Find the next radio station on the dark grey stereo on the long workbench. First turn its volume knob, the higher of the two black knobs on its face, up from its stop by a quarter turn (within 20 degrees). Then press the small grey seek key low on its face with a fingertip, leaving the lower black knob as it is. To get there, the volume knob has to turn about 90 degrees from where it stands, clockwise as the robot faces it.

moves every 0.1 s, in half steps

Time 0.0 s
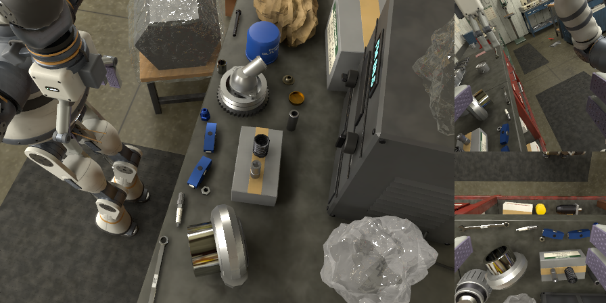C561 R446631339500600500524500597120e397608370 L454630422459521411419536546120e436644520

R500500500500500500497
R514504496500502496500
R539512490498502489490
R566520485497506481500
R591528483496508472484
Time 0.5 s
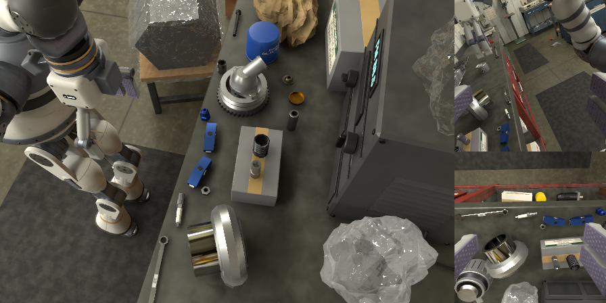C561 R456634337509600498527499596105e399609369 L454630422459521411419536546120e436644520

R606530488498512466500
R611532492500514462494
R608530499502514461500
R605528505506514461495
R599524511509516461500e512512519
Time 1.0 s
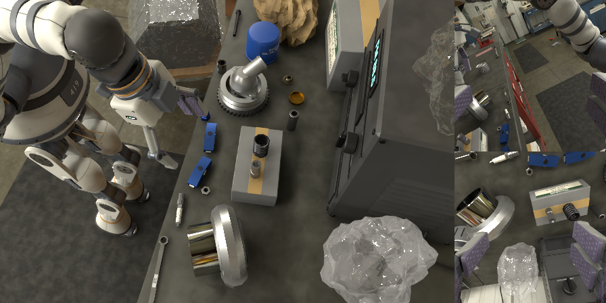C561 R483642336539592498536487592092e405612368 L454630422459521411419536546120e436644520

R594524514509516461495e513512525
R589522517512516462500
R583518519514516463495
R576516519515518464500
R569516520516518466495e503502508
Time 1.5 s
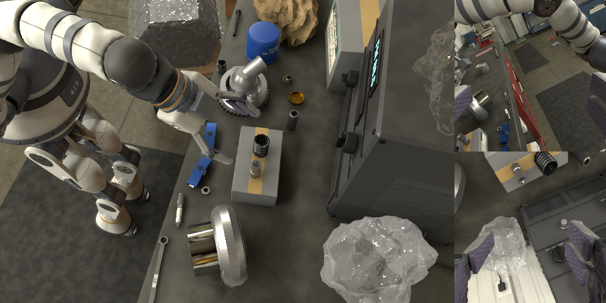C561 R505648341564577500542464583078e409615372 L454630422459521411419536546120e436644520

R565514521518518468500e499498498
R561512518520518468496e496496490
R557508519520518468500e498496489
R552508519520518468500e498496485
R549510519521518470500
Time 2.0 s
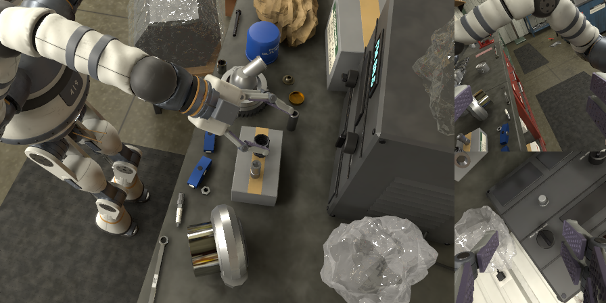C561 R518651345581559500542442570072e409615370 L454630422459521411419536546120e436644520

R546506516524518471500
R539504513522518472500
R535506511522518472497
R531510509523518473500
R528510506525518475500e503516361
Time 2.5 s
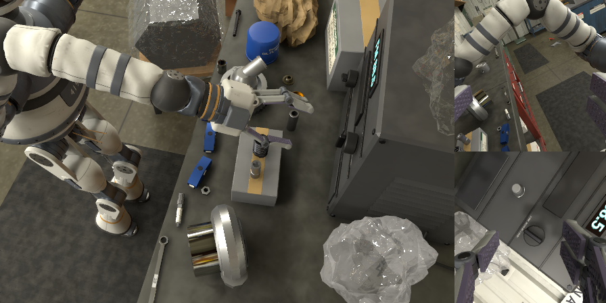C561 R530654349593536495534418547069e411616361 L454630422459521411419536546120e436644520

R524506504525518475500e510538347
R521496499525518472500
R519496497524518471500
R515496498524516471500e526544458
R511502495525516472500e524542471
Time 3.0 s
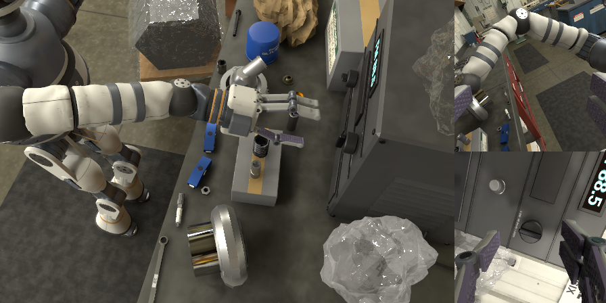C561 R534655349597519486522406525069e416627337 L454629422459521411419536546120e437644520

R510504494525516472500e525540480
R508512490525518475500e526540486
R505512492521516477500
R500504493516512480500
R500506496513510487500
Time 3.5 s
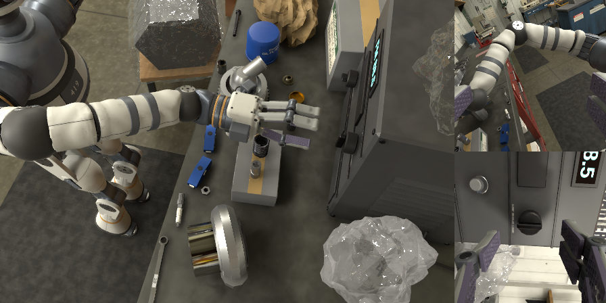C561 R536656347597502475503400504069e421635334 L454629422459521411419536546120e436644520

R501506497509506492500
R502502499
hold
hold
hold
R531500490500498500489
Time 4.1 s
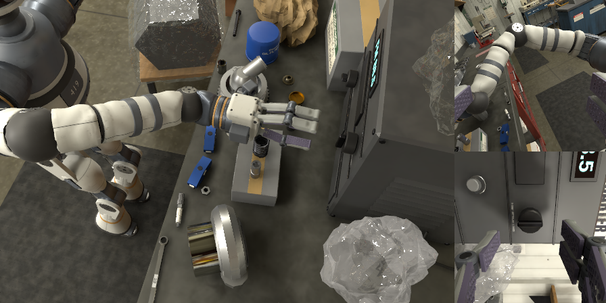C561 R536657347596500472500400500069e423637334 L454630422459521411419536546120e436644520

R562500478500498500483
R569500475
R558500483
R539498490
R524498492
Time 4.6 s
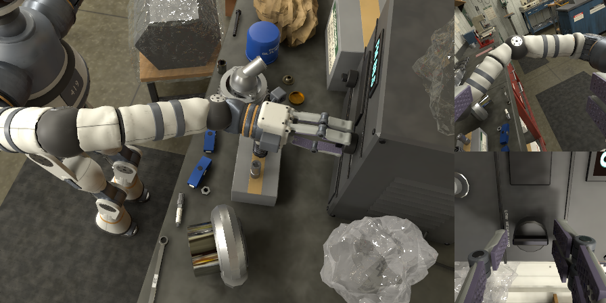C561 R549657342596500473500400500052e430645340 L454630422459521411419536546120e436644520

R511498495
hold
hold
R500500500500498500478
hold
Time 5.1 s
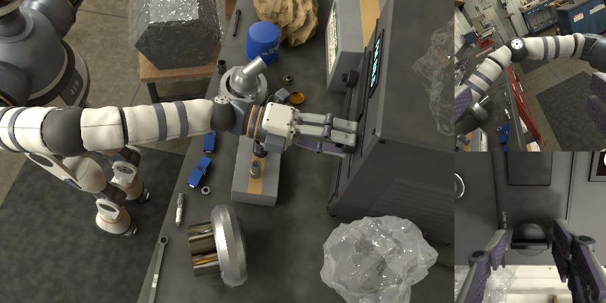C561 R552656341596500473500400500052e431646341 L454630422459521411419536546120e436644520

R500500500500500500500
hold
hold
hold
hold
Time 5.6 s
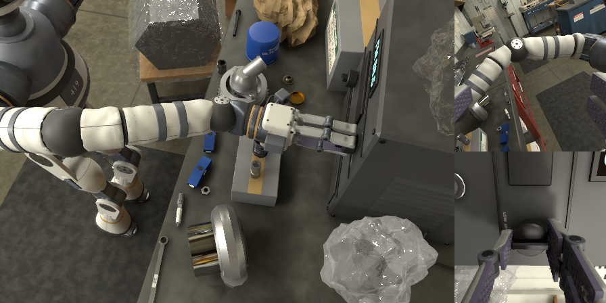C561 R552657341596500473500400500038e431646341 L454630422459521411419536546120e437644520

hold
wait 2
R500500500540500489500
R500500500582500477500
R500500500604500470500
R500500500607500471500
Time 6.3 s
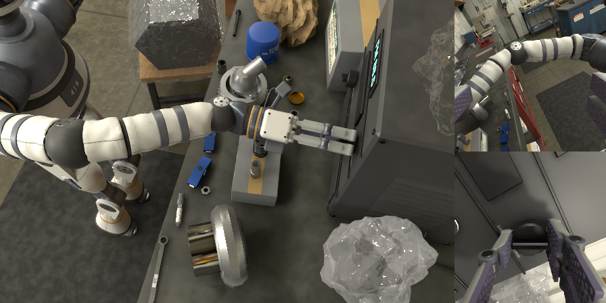C561 R552657341596500473485417446038e431650338 L454630422459521411419536546120e436644520

R500498500608500470500
R500498500608500470500
R500498500606500469500
R502498499598500472516
R501498497562500482500
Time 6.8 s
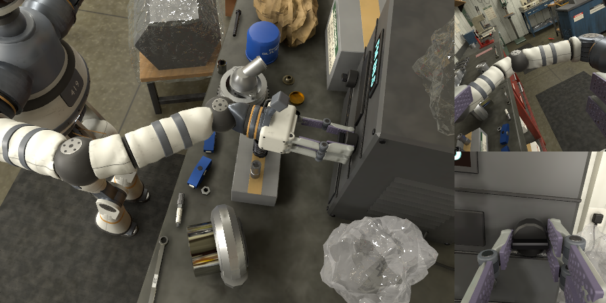C561 R552657342596500473473498404038e433659334 L454629422459521411419536546120e436644520

R501498497524500492500
hold
hold
hold
hold
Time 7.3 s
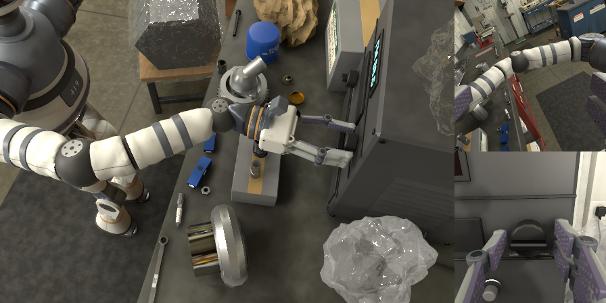C561 R552657341596500473473502404054e433661333 L454630422459521411419536546120e437644520

hold
hold
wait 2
R476498508
R455500514498500501480
R453504515501498509500
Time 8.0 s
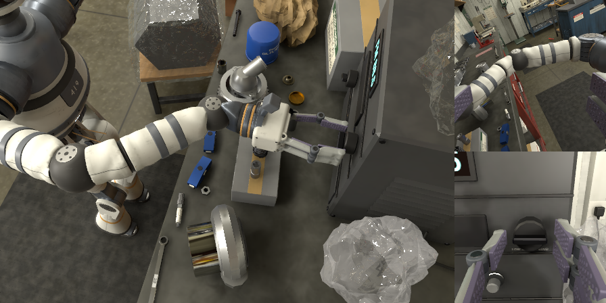C561 R547657343596500473473501404054e430660329 L454630422459521411419536546120e437644520

R467516519503494519460
R479532527504490526460
R487550536505488530461
R498562542506488532500
R509568544504488533500
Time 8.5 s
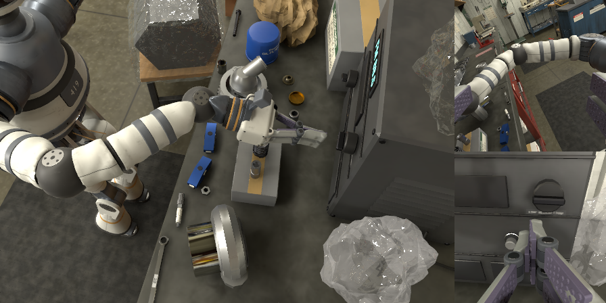C561 R542666350596522482481500402000e428656327 L454630422459521411419536546120e437644520

R522568538504490533500
R531558530506490532500
R532540518504490526500
R527522509503492519500
R515510502502496511500
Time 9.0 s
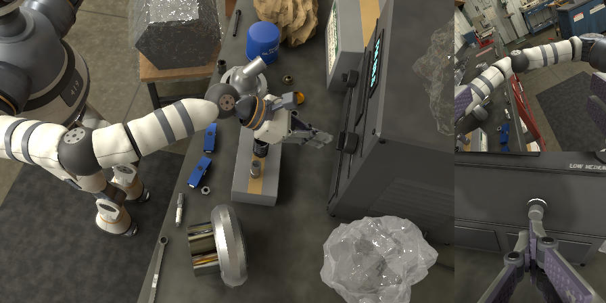C561 R549679357589545491490500401000e435658339 L454630422459521411419536546120e436644520

hold
hold
hold
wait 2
R504500500
R508500497
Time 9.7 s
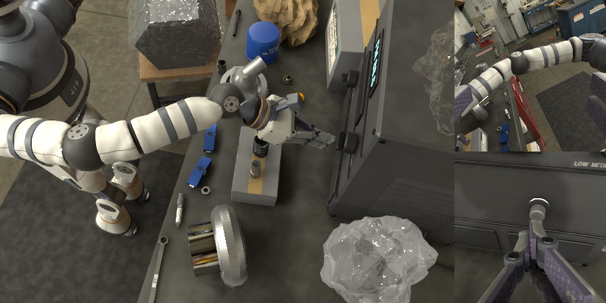C561 R550680357588547491490500400000e435659341 L454630422459521411419536546120e436644520

R512500497
R512500497
R511500498
R510500496
R508500497
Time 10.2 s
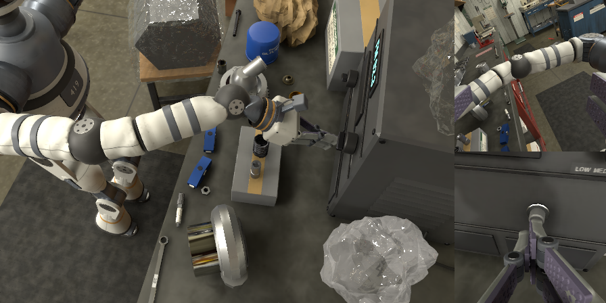C561 R553680356588547492490500400000e437660345 L454630422459521411419536546120e436644520

R506500499
hold
R504500500
hold
hold
R478498507
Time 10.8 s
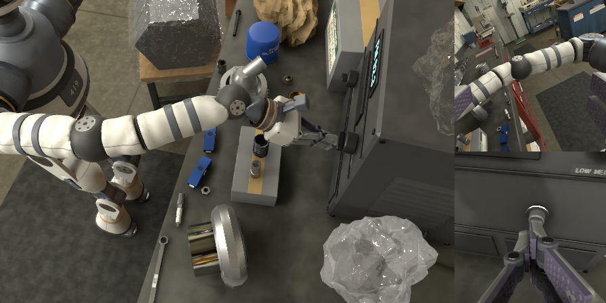C561 R553680356588547491490500400000e437661346 L454629422459521411419536546120e437644520

R452492514500500500540
R426478518500500500540
R417462522501500502540
R421450521499500503540e463462452
R436446519499498503540
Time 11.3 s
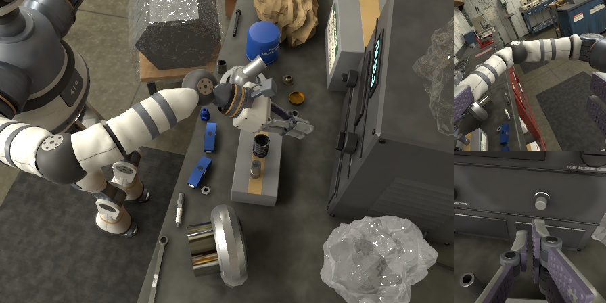C561 R536672361588546491490500401013e428651330 L454629422459521411419536546120e436644520

R456458513499498503540
R474470507501500502532
R489486505
hold
hold
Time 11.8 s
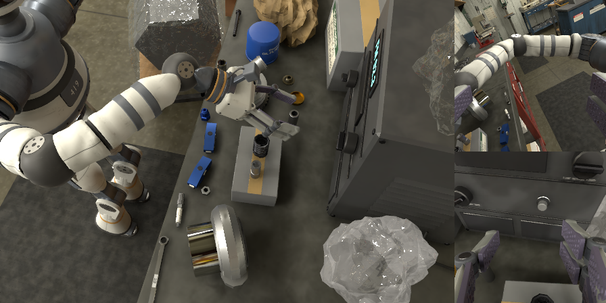C561 R529666363588547491490500400070e425647327 L454630422459521411419536546120e437644520

hold
hold
hold
hold
hold
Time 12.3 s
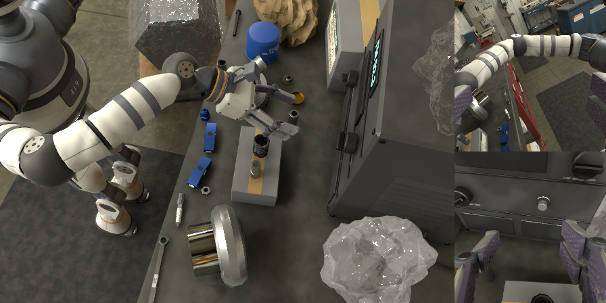C561 R529666363588547491490500400070e425647327 L454630422459521411419536546120e436644520

hold
hold
hold
hold
hold
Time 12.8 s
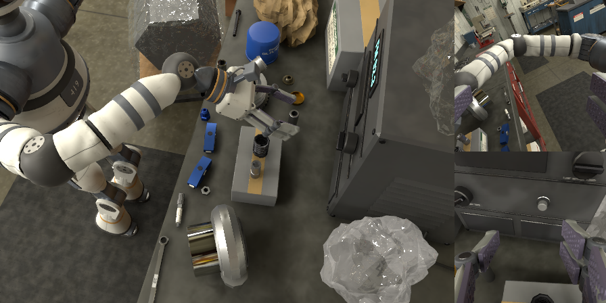C561 R529666363588547491490500400070e425647327 L454630422459521411419536546120e436644520

done
